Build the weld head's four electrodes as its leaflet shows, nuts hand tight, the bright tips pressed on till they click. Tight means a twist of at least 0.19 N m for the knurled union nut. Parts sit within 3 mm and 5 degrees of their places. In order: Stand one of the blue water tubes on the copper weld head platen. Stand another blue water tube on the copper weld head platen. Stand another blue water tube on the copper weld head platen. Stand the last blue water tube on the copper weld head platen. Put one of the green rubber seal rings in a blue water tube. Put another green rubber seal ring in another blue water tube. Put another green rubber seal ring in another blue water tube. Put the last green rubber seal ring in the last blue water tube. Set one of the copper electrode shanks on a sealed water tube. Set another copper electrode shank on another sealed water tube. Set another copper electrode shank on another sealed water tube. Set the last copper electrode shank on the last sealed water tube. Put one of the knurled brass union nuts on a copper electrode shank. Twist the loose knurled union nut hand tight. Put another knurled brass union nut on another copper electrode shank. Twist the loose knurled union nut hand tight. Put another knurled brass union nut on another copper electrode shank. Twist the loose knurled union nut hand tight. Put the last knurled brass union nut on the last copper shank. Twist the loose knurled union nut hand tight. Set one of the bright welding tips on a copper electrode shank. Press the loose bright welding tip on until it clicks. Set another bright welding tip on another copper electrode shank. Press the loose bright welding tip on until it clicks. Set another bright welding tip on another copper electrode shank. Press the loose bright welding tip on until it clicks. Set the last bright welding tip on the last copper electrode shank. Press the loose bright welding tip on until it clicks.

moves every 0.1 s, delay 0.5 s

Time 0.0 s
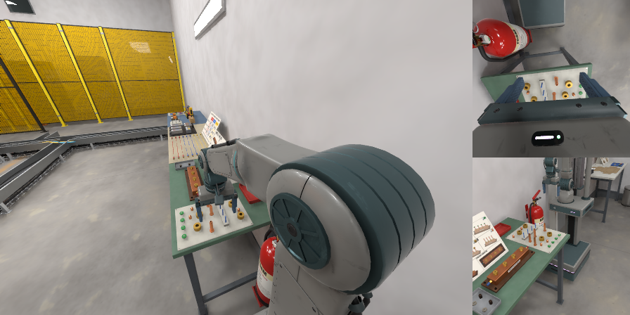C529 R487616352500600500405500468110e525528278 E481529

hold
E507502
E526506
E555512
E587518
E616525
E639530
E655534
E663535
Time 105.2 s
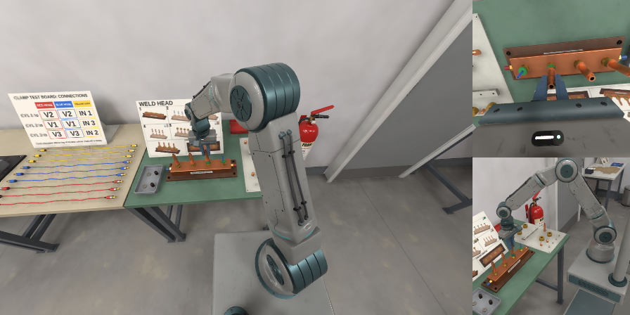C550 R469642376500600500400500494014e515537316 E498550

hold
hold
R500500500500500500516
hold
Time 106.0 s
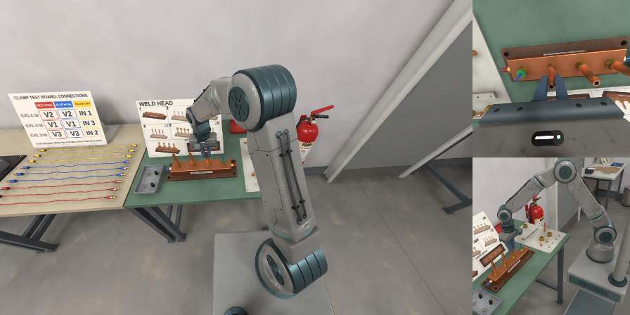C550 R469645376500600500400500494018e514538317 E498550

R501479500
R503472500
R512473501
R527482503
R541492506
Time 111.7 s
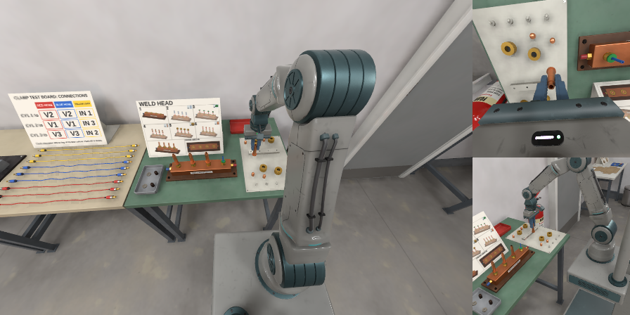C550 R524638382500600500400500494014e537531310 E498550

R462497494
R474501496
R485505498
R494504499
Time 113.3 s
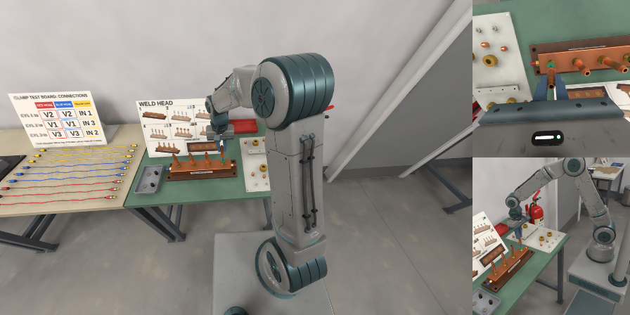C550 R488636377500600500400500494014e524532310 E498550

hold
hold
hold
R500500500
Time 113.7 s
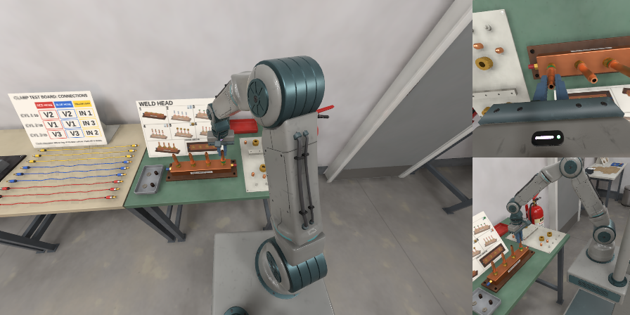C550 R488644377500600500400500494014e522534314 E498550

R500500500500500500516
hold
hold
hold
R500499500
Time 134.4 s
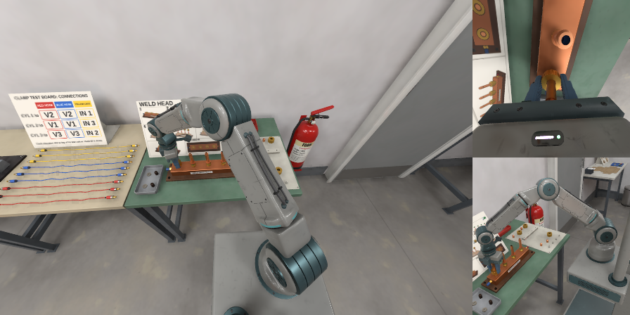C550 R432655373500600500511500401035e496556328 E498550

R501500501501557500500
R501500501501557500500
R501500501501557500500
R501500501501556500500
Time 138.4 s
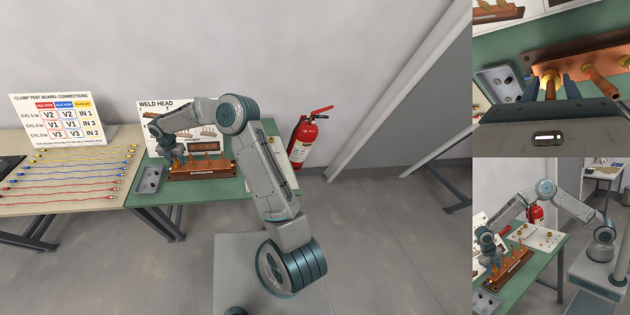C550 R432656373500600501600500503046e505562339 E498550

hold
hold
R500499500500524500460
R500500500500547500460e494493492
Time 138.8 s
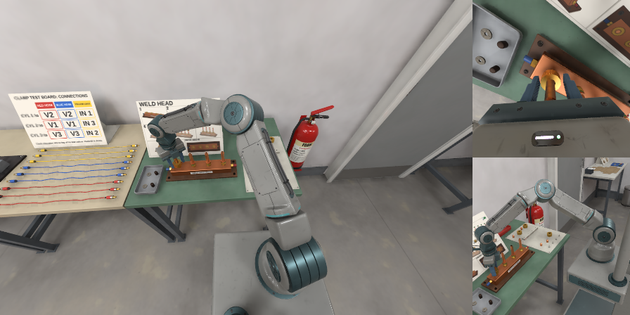C550 R432656373500600501574500567046e508565343 E498550

R500500499500556500460
R501500500500557500490
R501500500500557500490
R501500500500556500490
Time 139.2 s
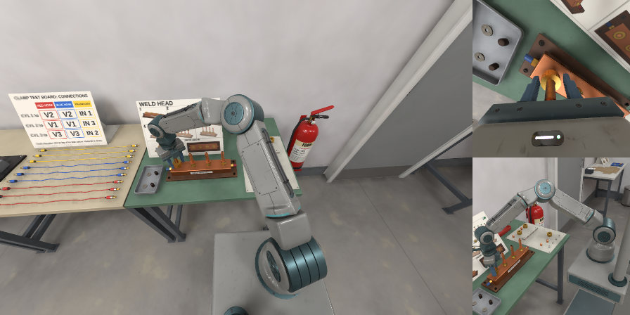C550 R432656373500600500575500566046e508566343 E498550

R501500500500556500500
R501500500500557500500
R500500500501557500500
R500500500501557500500
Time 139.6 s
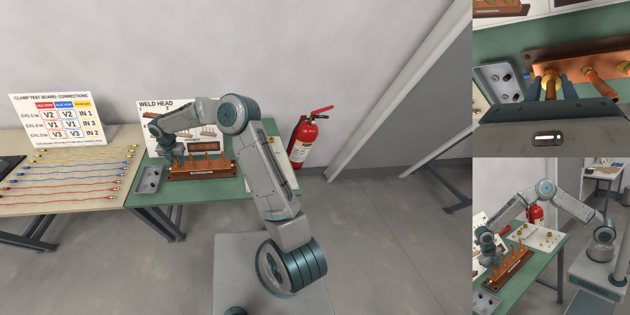C550 R432656373500600500599500490037e505562339 E498550

R500500500500557500500
R500500500500556500500
R500500501500556500500
R501500501500557500500
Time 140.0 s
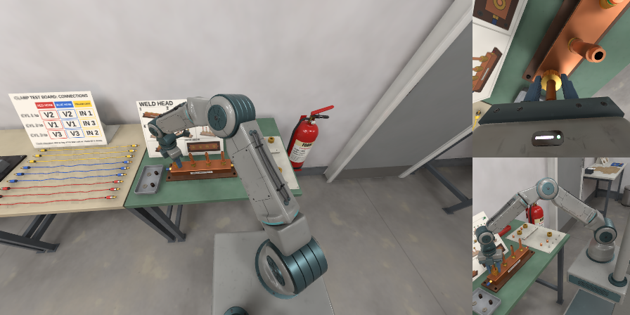C550 R432656373500600500559501419037e501559334 E498550

R501500501501557500500
R501500501501557500500
R501500501500556500500
R501500501500556500500
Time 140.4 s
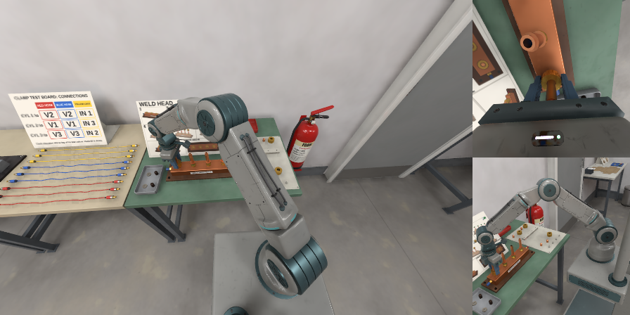C550 R432656373500600500470500405037e494556327 E498550

R501500501500557500500
R501500501501557500500
R501500501501557500500
R501500501500557500500
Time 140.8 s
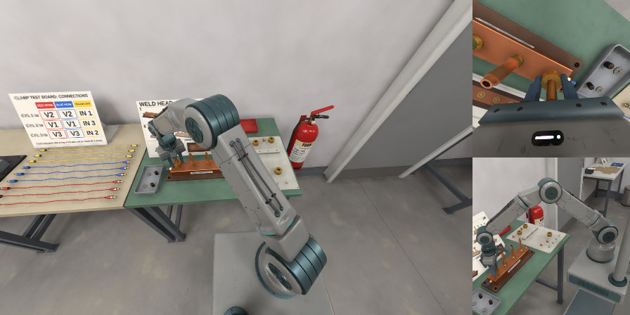C550 R432656373500600500413500450037e491555323 E498550

R501500501500556500500
R502500501500553500500
R502500501501539500500
R502500501501519500510
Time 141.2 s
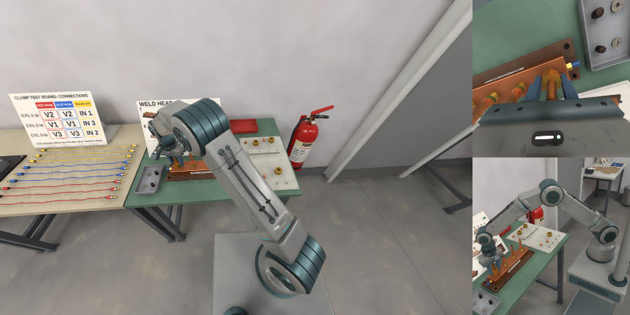C550 R432656373500600501405499531037e486555318 E498550

R502500501501487499509
R502500501500459499500
R500500500500445500500
R500500500500443500500
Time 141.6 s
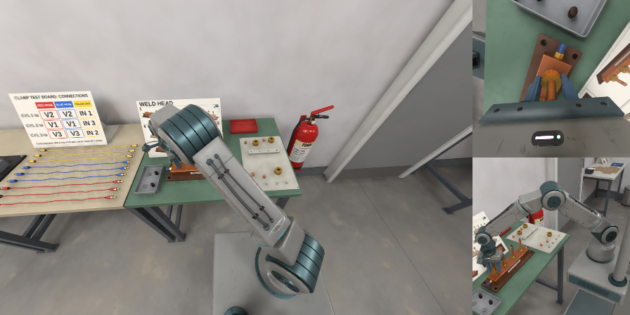C550 R432656373499600500455499589037e481556313 E498550

R500500499500443500500
R499500499500443500500
R499500499500443500500
R500500500500444499500
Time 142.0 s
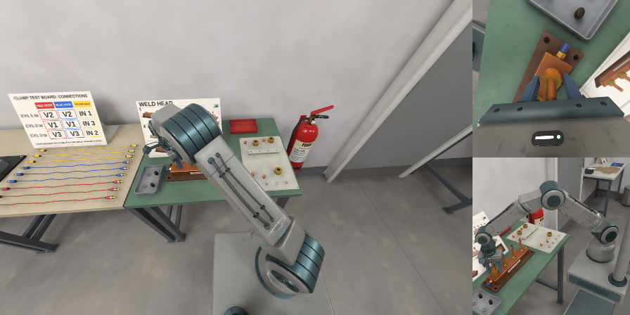C550 R432656373500600501424500564046e483555315 E498550

R501500501500444499500
R501500500500444500500
R501500500500443500500
R500500500500443500500
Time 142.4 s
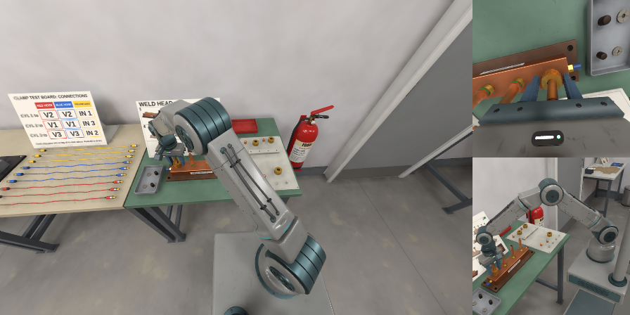C550 R432656373500600501400500496046e487555319 E498550

R499500500500444499500
R500499500500444499500
R500499500499443500500
R501500500499443500500
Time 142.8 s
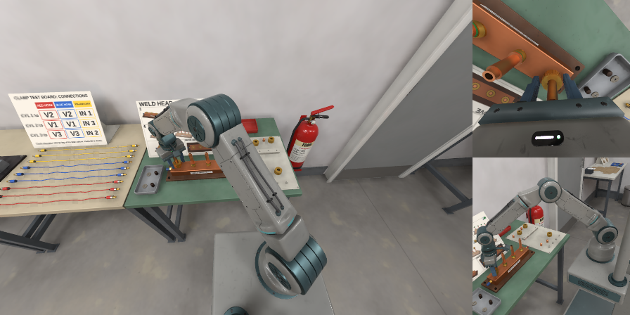C550 R432656373500600501444501417046e493555325 E498550

R501500500500444500500
R500500499500444500500
R500500500500444500500
R500500501500443500500
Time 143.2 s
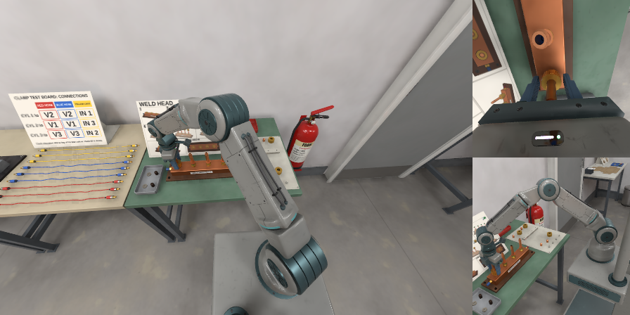C550 R432656373500600501514501401046e496557329 E498550

R500500500500443500500
R500500499500444500500
R500500500500444500500
R500500500500446500500
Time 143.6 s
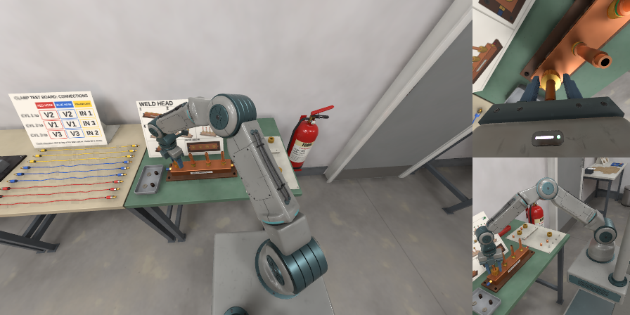C550 R432656373500600500588500453046e502560336 E498550

R500500500500461500500
R500500500500482500460
R500500500500513500460
R500500500500541500460
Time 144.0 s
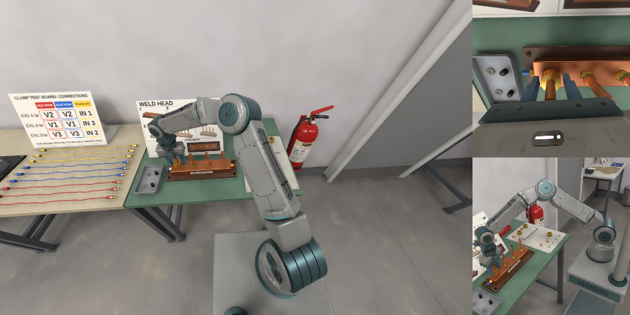C550 R432656373500600501597500524046e506563340 E498550

R501500500500555500490
R501500500500557500490
R501500500501557500490
R501500500501557500500
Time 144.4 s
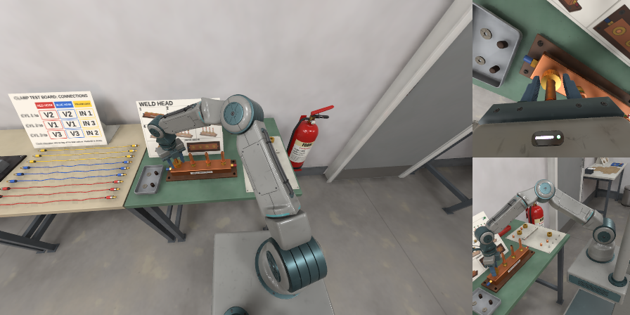C550 R432656373500600500582500558035e508565342 E498550

R501500500500557500500
R501500500500557500500
R501500500500557500500
R501500500500556500500
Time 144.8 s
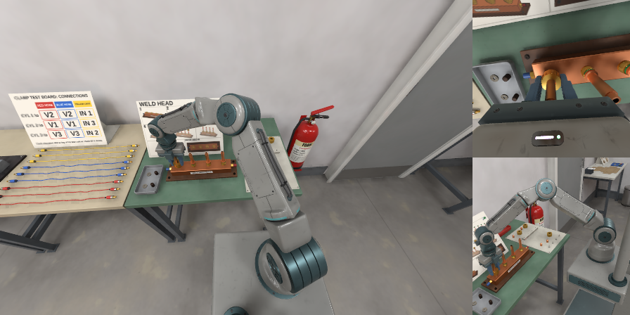C550 R432656373500600500600500490035e505562339 E498550

R501500500500556500500
R501500501500557500500
R501500501500557500500
R501500501500557500500
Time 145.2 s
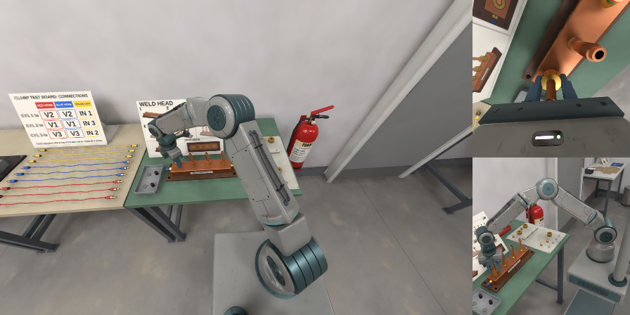C550 R432656373500600500550501413035e499558332 E498550

R501500501500556500500
R501500501500556500500
R501500501500557500500
R501500501500557500500
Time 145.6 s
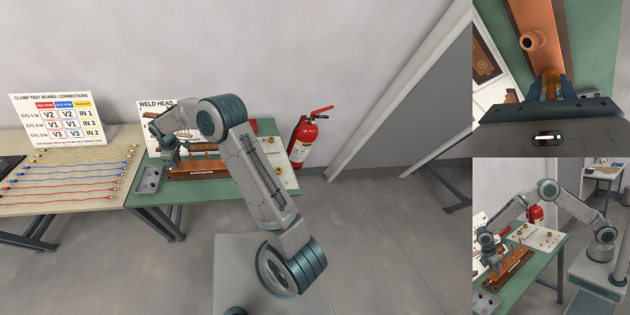C550 R432656373499600500469500405035e494556327 E498550

R501500501500557500500
R501500501500557500500
R501500501500556500500
R501500501500556500500
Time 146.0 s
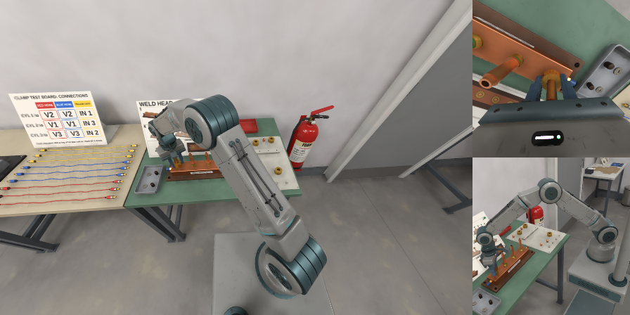C550 R432656373499600500414500449035e491555323 E498550

R501500501501557500500
R501500501501557500500
R501500501501557500500
R502500501501555500500
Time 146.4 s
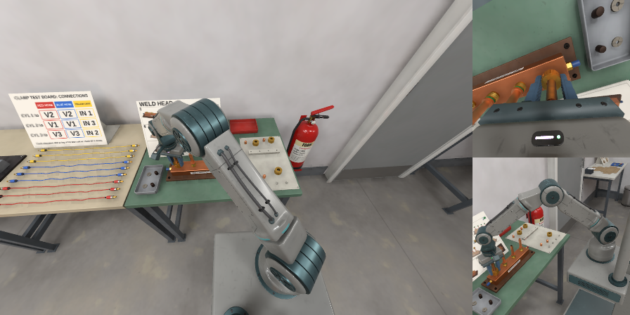C550 R432656373499600500405499531035e486555318 E498550

R500500501500549500490
R499500501501539500490
R500500501501523500490
R500500502501509500490
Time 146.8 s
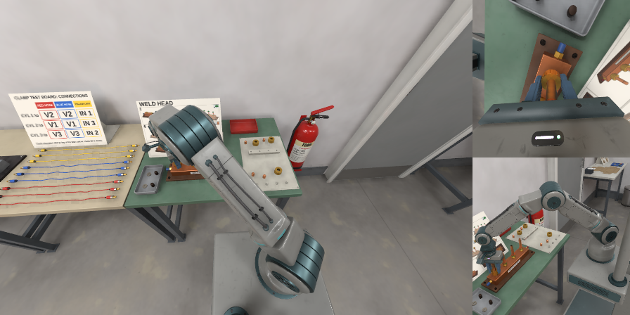C550 R432656373500600501467499595036e479556311 E498550

R500500501500502500490
R500500502501500500490
hold
hold
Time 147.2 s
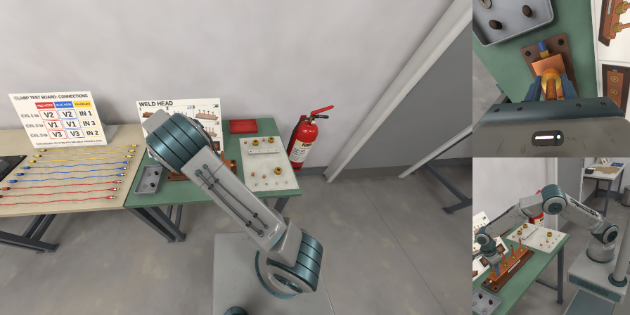C550 R432656373500600500520500598036e476558308 E498550

R500500502501522501500
R500500502501541501500
R500500502501533500500
R500500502500514500490
R501500501501504500490
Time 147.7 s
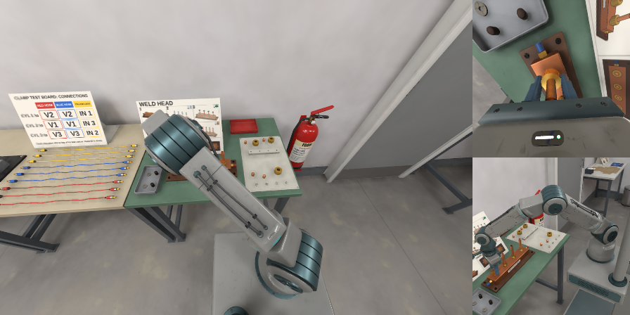C550 R432656373500600500525500597035e475558308 E498550

R501500501501501500490
hold
hold
R501500501500511499500
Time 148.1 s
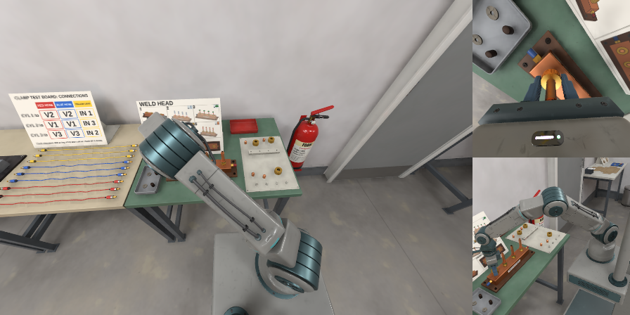C550 R432656373500600500559500581038e473559306 E498550

R501501501500522500500
R501501502501526500500
R502501501501526499500e483512484
R502501501501519499500e479516481
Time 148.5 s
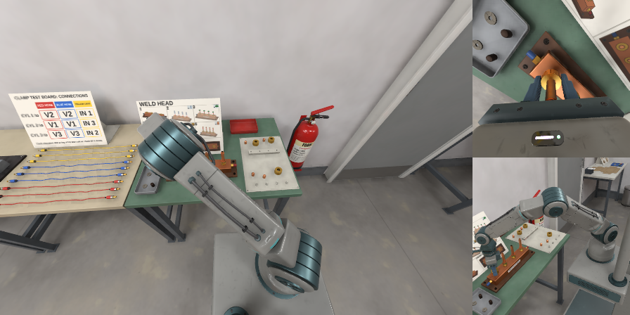C550 R432656373499600501561500579038e473559305 E498550

R501500502500509500490
R502500501500502500490
R502500501501500499490
hold
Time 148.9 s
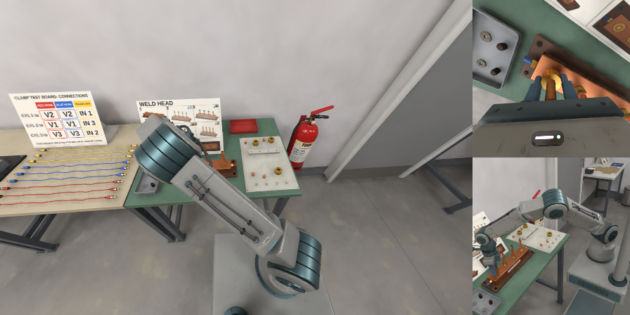C550 R432656373499600500582501558036e472560304 E498550

hold
R502501501501477499511
R502501501500453499500e508494507
R502501501500443499500
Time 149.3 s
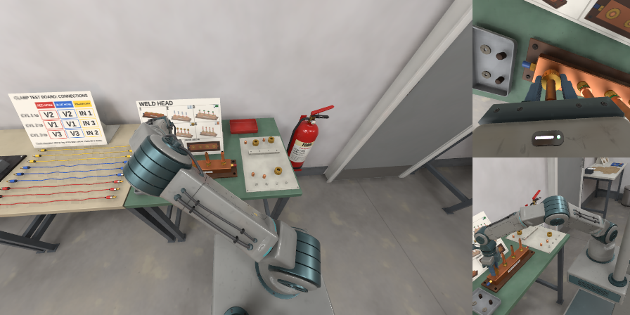C550 R432656373499600500588500547035e467563299 E498550

R500500499500443499500
R500499499500443500500
R499500499500443500500
R499500500500443500500
R500500500500446500500
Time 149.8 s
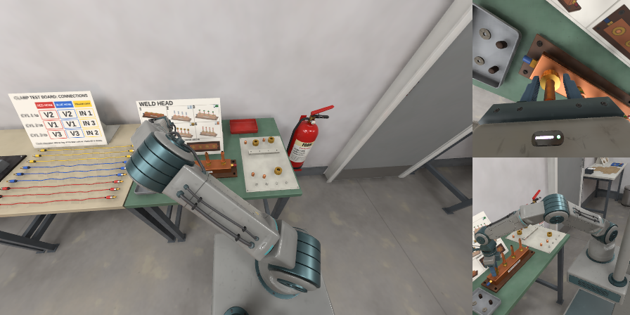C550 R432656373500600500560500580046e469561302 E498550

R500499500500461500500
R501499500500482500460
R500500500500514500460
R501500500500541500464
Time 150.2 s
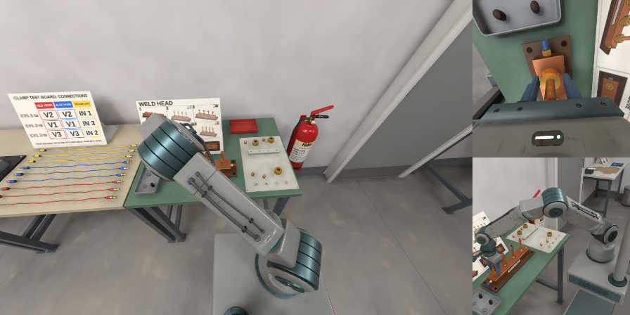C550 R432656373500600501491499600046e473559306 E498550

R500500500500554500500e486508487
R500500501500554500500
R500500501500536500500
R500500501
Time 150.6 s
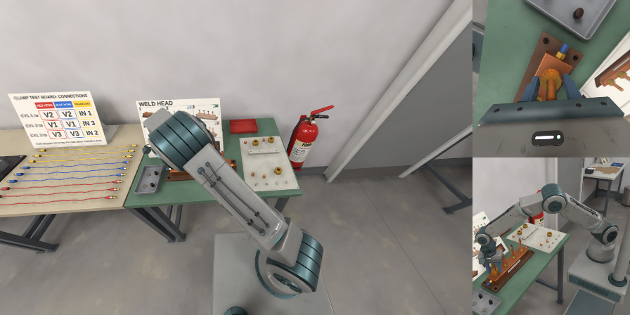C550 R432656373500600501439499579036e477557309 E498550

hold
hold
R500500501501524500500
R500500501501543501500
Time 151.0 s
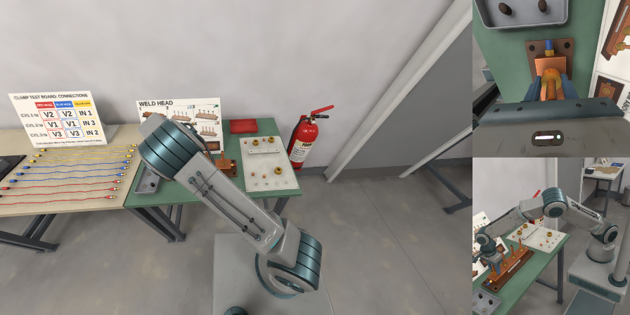C550 R432656373500600500508500600037e472560305 E498550

R500500502501533500500
R500500501500514500500
hold
hold
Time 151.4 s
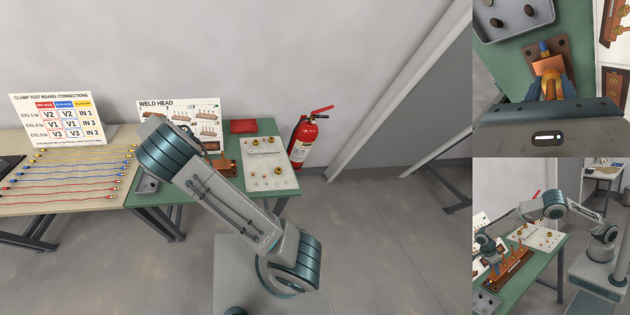C550 R432656373500600500513500599037e472560304 E498550

R501500501501501500515
hold
hold
R500500500
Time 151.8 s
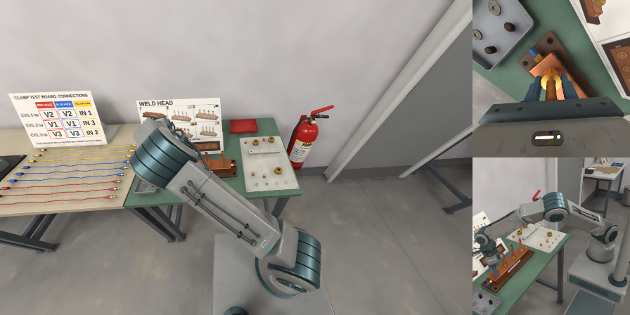C550 R432656373500600500552500586037e470561302 E498550

R500499500
R500492500
R500481500
R500466500
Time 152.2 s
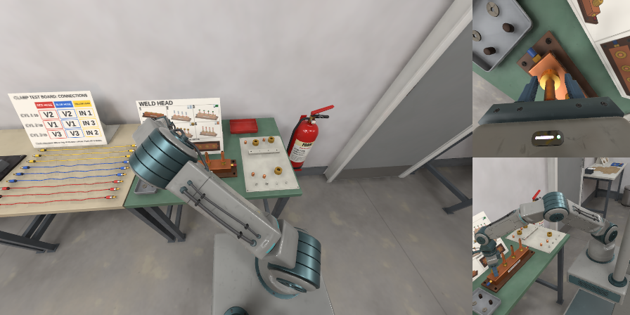C550 R432656373500600501552499585052e469561302 E498550

R501455500
R502455501500499500500
R506464503499496500500
R519479510499488500500
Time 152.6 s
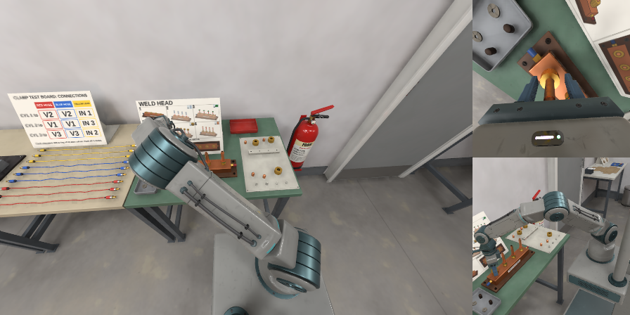C550 R432654373500600501553499585052e470561301 E498550

R534491517500480500500
R545499522500474500500
R548504523500470500500
R549507525500469499500
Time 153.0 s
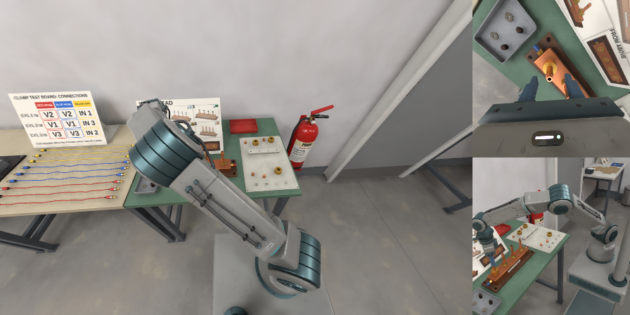C550 R433635374500600501550499586052e475553300 E498550

R550508524500469499500e519495519
R549510524499470500500
R549511524499470500500
R549511525500470500500
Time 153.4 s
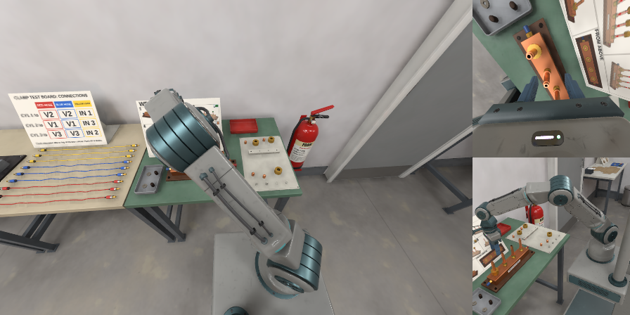C550 R450633382499600501517499599052e484548305 E498550

R549511524500470500500
R549512524500469500500
R549514524500469500500
R549514524500470500500
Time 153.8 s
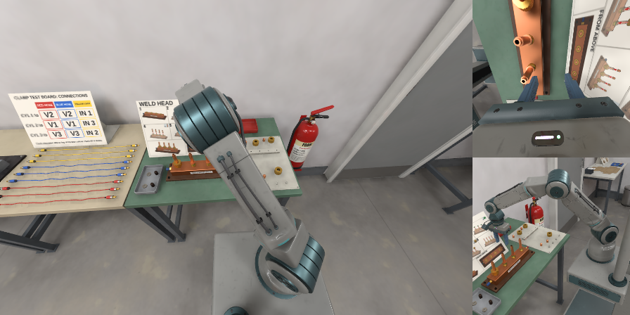C550 R469637391500600500478500597052e491546311 E498550

R548515524500471500500
R548516524501470500500
R547516524501470500500
R547517523500471500500
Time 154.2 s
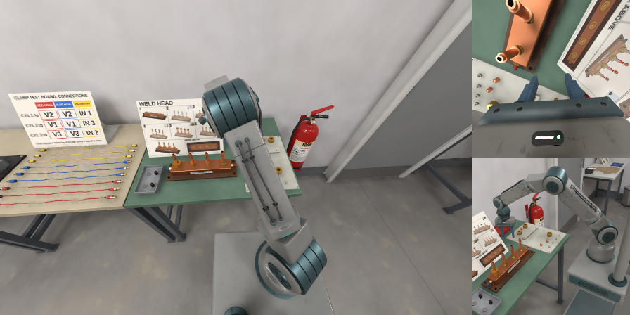C550 R490642402500600500437500578052e501547321 E498550

R546519523500472500500
R542521521500474500500
R535520517501478500500
R523516511501485500500
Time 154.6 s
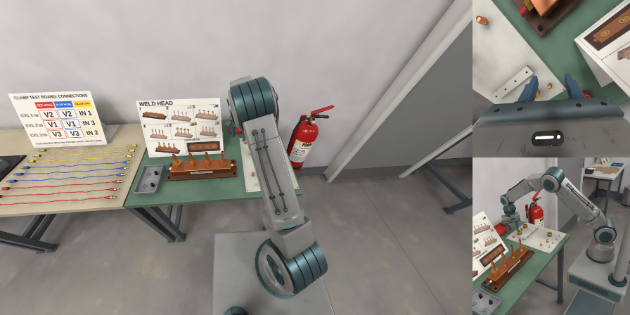C550 R513650413500600501408499538052e516551334 E498550

R512512506500492499500
R504507502
hold
hold
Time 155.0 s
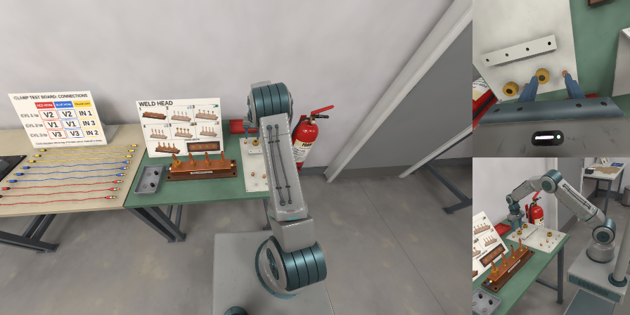C550 R529657421500600500400500505052e525557342 E498550

hold
R500507500
R500514500
R500518500500500501500
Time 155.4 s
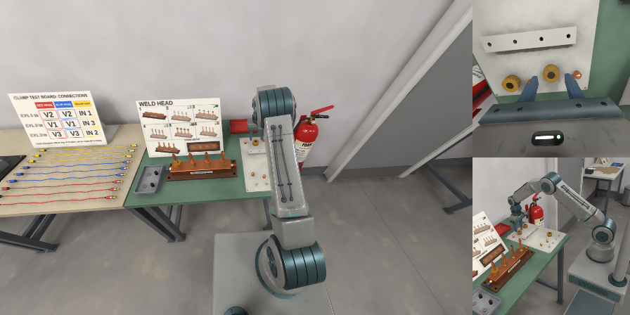C550 R534662423500600500400500494052e529561346 E498550

R499516501
R500510500
R500505500501500500460
R500501500501500500460
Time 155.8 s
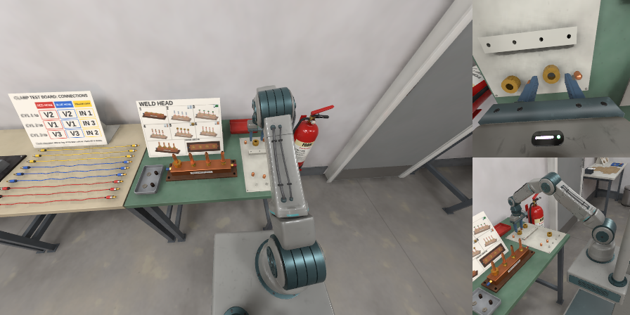C550 R534664423500600500400500494052e529563347 E498550

R500500500500500500460
R500500500500500500490
R501498500500500500490
R501491500500500500490
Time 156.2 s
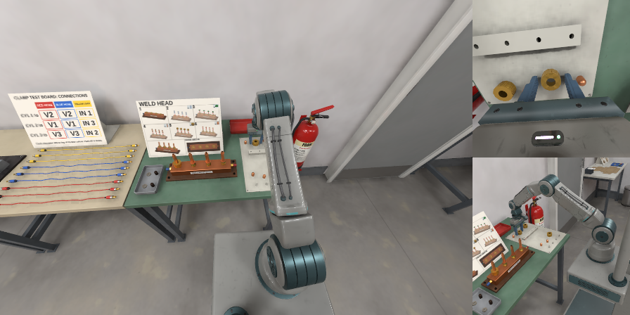C550 R534669423499600501400500494052e529565348 E498550

R500483500500499500500e496493495
R497476498500496500500
R492471495500491499500
R482471488500477499500
R471473481500463500500
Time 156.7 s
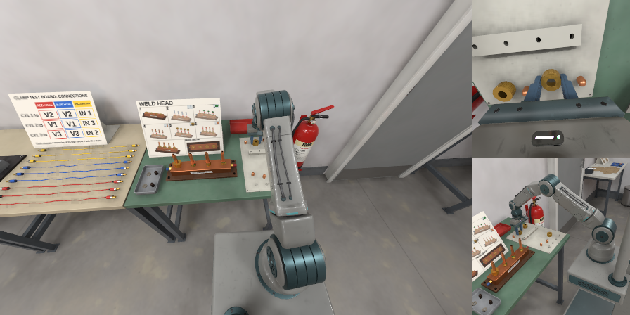C550 R534669423499600501400499494036e529564348 E498550

R463475476499454500500
R460476474499449500500
R458478473499446500500
R458479472500446500500
